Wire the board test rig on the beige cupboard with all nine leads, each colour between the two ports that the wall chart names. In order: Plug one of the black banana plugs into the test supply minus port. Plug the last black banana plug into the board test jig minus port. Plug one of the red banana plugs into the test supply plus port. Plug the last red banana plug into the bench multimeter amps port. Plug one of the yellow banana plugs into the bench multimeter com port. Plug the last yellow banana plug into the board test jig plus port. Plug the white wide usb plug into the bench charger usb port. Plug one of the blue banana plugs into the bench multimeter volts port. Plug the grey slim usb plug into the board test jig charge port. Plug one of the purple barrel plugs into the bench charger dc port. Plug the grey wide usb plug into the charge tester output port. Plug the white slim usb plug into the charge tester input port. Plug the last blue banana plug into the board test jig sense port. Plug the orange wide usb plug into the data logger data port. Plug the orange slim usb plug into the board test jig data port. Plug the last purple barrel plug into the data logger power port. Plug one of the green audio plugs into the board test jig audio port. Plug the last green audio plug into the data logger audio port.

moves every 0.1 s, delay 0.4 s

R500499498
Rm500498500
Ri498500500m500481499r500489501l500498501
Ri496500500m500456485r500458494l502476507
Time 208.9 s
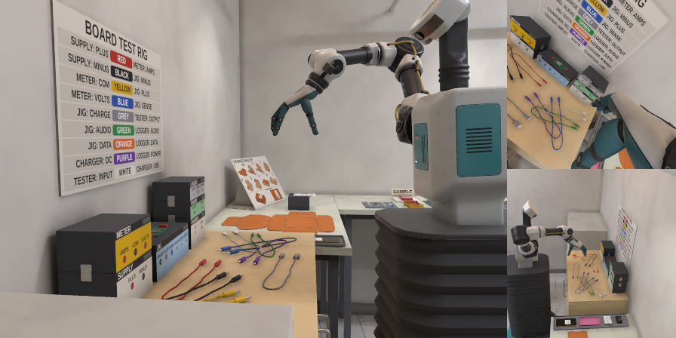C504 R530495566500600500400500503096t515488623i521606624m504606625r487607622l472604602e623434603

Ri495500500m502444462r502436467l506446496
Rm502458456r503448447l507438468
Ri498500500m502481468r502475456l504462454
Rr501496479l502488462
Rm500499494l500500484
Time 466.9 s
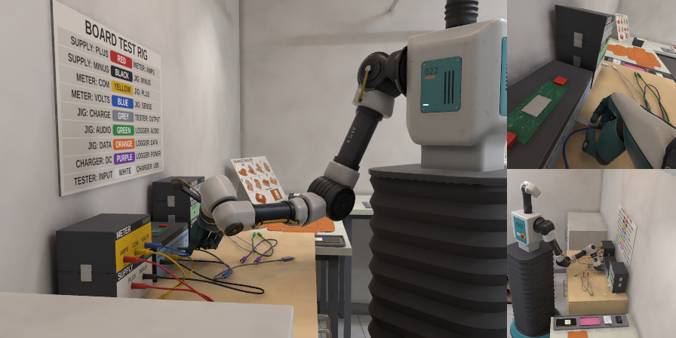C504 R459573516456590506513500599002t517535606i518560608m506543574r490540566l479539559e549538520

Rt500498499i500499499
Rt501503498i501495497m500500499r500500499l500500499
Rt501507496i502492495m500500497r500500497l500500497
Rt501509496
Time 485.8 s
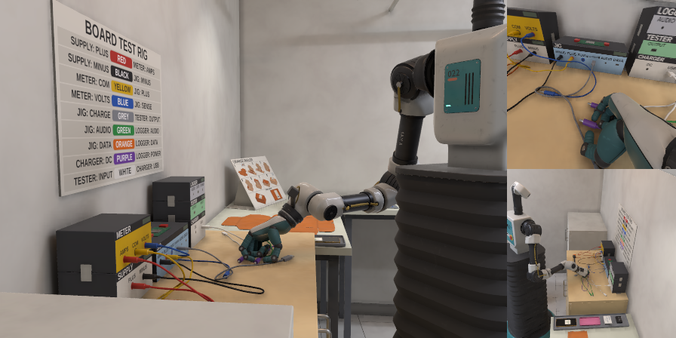C504 R502580516485586451404499528010t518529606i518565608m506543574r490541566l479539560e608537563

Rl500501500
hold
hold
Rt499499501
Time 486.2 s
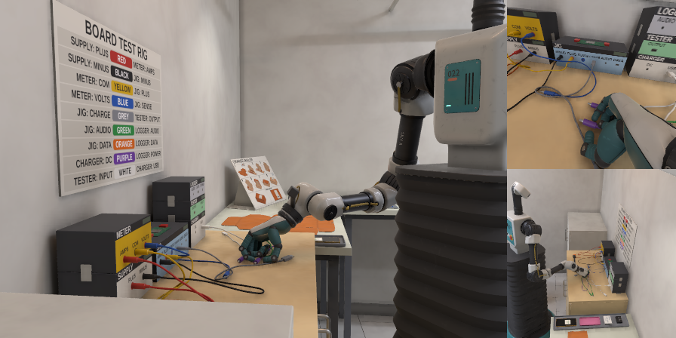C504 R502580516485586451404499528010t518529606i517565608m506543574r490541566l479539560e608537563

hold
Rt498498501
hold
Rt499504500i500495500
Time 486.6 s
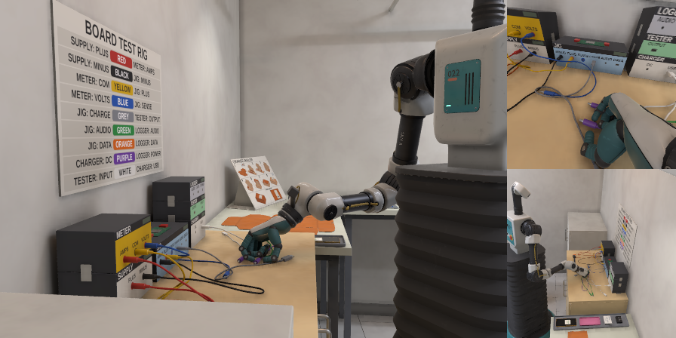C504 R502580516485586451404499528010t518529606i517565608m506543574r490541566l479539560e608537563

Rt500504500
Ri501495500
Rt500504500i501495500
Ri501495500
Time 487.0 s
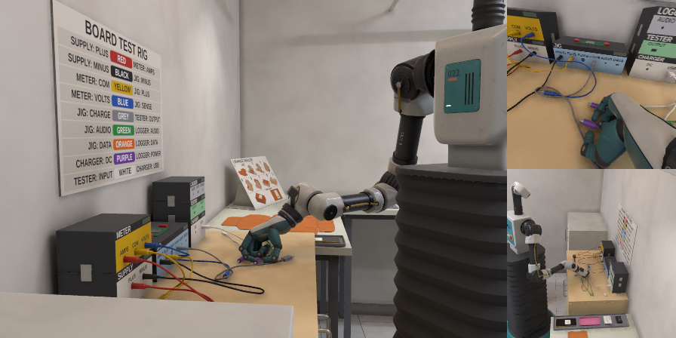C504 R502580516485586451404499528010t518529606i517565608m506543574r490541566l479539560e608537563

Rt499499500i500495500
Rt499497500i500495500
Rt499501499i500498499
Rt500506498i501496497m500500498r500500498l500500498
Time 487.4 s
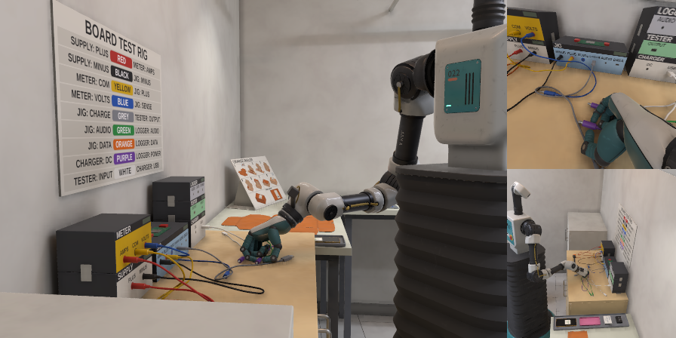C504 R502580516485586451404499528005t518531606i518560608m506543574r490541566l479539560e608537563

Rt500510497i501493496m500500497r500500497
Rt500510496i501492496m500500497l500500497
Rt500509496m500500497r500500497
Rt500509496i502492496m500500497r500500497l501500498
